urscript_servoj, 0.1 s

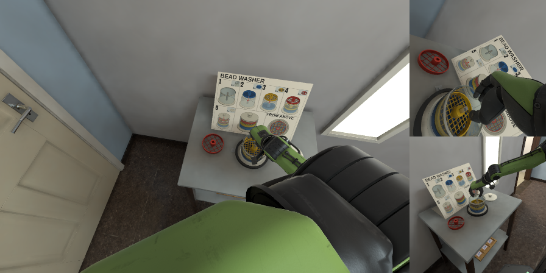R joints -23 34 97 -36 25, 364 -405 130, 5 -28 -96, 99 -8 8, 29, tips 15 25 124, 24 68 125, 6 68 125, -10 40 66. Torso joints 909. Base. Camera 109 -28 886, 44 -20 -88, -42 -91 0
servoj([-0.4097, 0.5931, 1.6958, -0.6343, 0.4289])
rq_move(179)
set_thumb([0.015, 0.025, 0.124])
set_index([0.024, 0.068, 0.125])
set_middle([0.006, 0.068, 0.125])
set_ring([-0.010, 0.040, 0.066])
set_torso([0.909])
set_base([0.000, 0.000, 0.0000])

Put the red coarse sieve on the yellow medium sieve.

servoj([-0.4181, 0.5949, 1.7012, -0.6121, 0.3680])
set_thumb([0.016, 0.024, 0.124])
set_index([0.023, 0.068, 0.125])
set_base([0.000, 0.000, 0.0002])
